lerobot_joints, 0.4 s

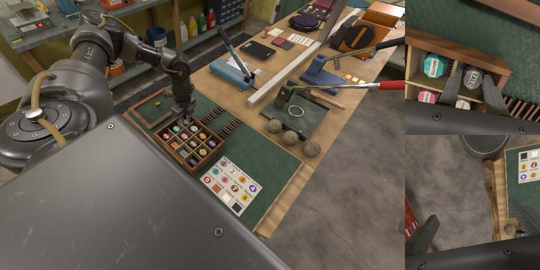R joints 131 36 -88 144 -76 40 -157, 326 -209 415, 0 0 -100, 0 100 0, 110. L joints 84 60 -116 99 -59 -8 40, 441 461 50, 0 0 -100, 100 5 0, 33. Torso joints 888. Base. Head 42 55. Camera 104 48 693, 42 38 -82, 67 -74 0
{"right_j1.pos": 130.7, "right_j2.pos": 36.4, "right_j3.pos": -88.0, "right_j4.pos": 144.0, "right_j5.pos": -76.1, "right_j6.pos": 39.9, "right_j7.pos": -156.7, "right_grip.pos": 100, "left_j1.pos": 84.0, "left_j2.pos": 60.3, "left_j3.pos": -116.4, "left_j4.pos": 98.6, "left_j5.pos": -59.2, "left_j6.pos": -7.5, "left_j7.pos": 40.1, "left_grip.pos": 30, "t1.pos": 888.4, "forward.pos": 0.0, "left.pos": 0.0, "turn_left.pos": 0.0, "pan.pos": 42.0, "tilt.pos": 55.3}

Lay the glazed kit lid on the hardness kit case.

{"right_j1.pos": 130.8, "right_j2.pos": 36.3, "right_j3.pos": -88.0, "right_j4.pos": 144.0, "right_j5.pos": -76.1, "right_j6.pos": 39.9, "right_j7.pos": -156.6, "right_grip.pos": 100, "left_j1.pos": 89.3, "left_j2.pos": 64.5, "left_j3.pos": -113.7, "left_j4.pos": 100.9, "left_j5.pos": -66.3, "left_j6.pos": -4.9, "left_j7.pos": 47.9, "left_grip.pos": 33, "t1.pos": 888.4, "forward.pos": -0.1, "left.pos": 0.0, "turn_left.pos": 0.0, "pan.pos": 42.0, "tilt.pos": 55.3}
